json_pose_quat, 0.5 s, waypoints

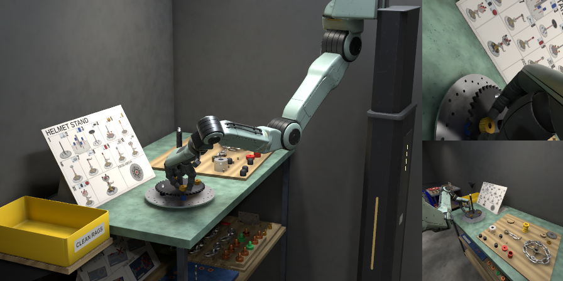R 418 547 69, 6 -35 -93, 100 9 3, 13, tips 20 34 148, 21 77 150, 8 54 76, -13 52 67. Camera -608 2163 763, 48 -84 -27, -87 -49 0
{"arm": {"position": [0.418, 0.547, 0.069], "rotation": [0.144, 0.667, 0.722, -0.110], "gripper": 0.013, "thumb": [0.020, 0.034, 0.148], "index": [0.021, 0.077, 0.150], "middle": [0.008, 0.054, 0.076], "ring": [-0.013, 0.052, 0.067]}}

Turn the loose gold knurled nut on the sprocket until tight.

{"arm": {"position": [0.417, 0.547, 0.067], "rotation": [0.186, 0.345, 0.918, -0.053], "gripper": 0.014, "index": [0.021, 0.078, 0.150]}}
